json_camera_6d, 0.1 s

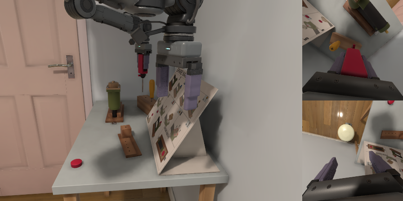R 55 -8 441, -2 95 31, -51 -27 82, 94. L -47 -195 1094, -4 96 29, -63 -25 73, 46. Base. Camera 414, 2 -95 -31
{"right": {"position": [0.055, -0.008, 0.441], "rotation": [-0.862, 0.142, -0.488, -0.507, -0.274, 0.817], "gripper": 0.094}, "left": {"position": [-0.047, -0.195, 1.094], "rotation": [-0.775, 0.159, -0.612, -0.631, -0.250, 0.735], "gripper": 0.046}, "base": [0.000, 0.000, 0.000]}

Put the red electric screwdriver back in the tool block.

{"right": {"position": [0.055, -0.008, 0.442], "rotation": [-0.862, 0.141, -0.488, -0.507, -0.274, 0.817], "gripper": 0.094}, "left": {"position": [-0.033, -0.185, 1.112], "rotation": [-0.855, 0.122, -0.503, -0.517, -0.273, 0.812], "gripper": 0.038}, "base": [0.000, 0.000, 0.000]}
